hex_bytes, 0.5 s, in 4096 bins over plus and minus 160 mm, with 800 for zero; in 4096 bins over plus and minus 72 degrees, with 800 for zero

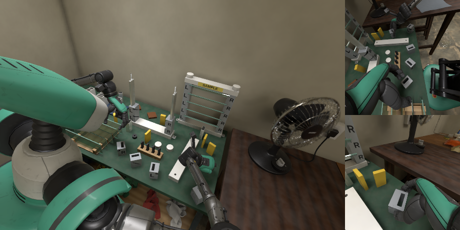R 227 691 502, 3 89 46, 100 0 -8, 46, tips 15 14 124, 24 75 125, 7 76 125, -9 40 64, -21 39 58. L -228 540 581, -32 89 -32, -95 -32 4, 55, tips 15 -12 124, 23 -81 125, 7 -82 126, -10 -41 66, -21 -39 59. Base. Camera 721, 6 62 78, 99 -10 0

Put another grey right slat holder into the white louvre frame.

9357FE5C0800800800AE380B85C7CE7FB7B07E27FC7B77DD7FA8017D57FC8017E18008008008008008006D9800800800800800800800800800800800800800800800800800800
